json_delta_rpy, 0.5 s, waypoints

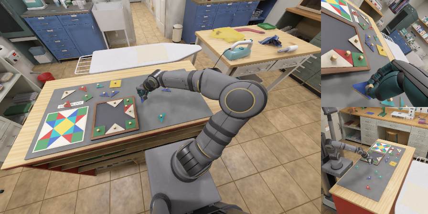R 455 137 76, 2 1 -100, 81 59 2, 7, tips 13 28 105, 18 47 106, 4 48 105. Base. Head -14 54. Camera 10 141 574, 56 -14 -81, -25 -97 0

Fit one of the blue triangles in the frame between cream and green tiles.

{"arm": {"position": {"x": 6.3, "y": 94.7, "z": -3.0}, "rotation": {"roll": 0.5, "pitch": -0.2, "yaw": -29.2}, "grip": 0.00, "thumb": {"thumb_x": 0.8, "thumb_y": 4.0, "thumb_z": -1.0}, "index": {"index_x": -0.4, "index_y": -3.4, "index_z": -1.1}, "middle": {"middle_x": 0.1, "middle_y": -0.8, "middle_z": -0.4}}, "base": {"forward": 0.1, "left": -0.1, "turn_left": 0.0}}
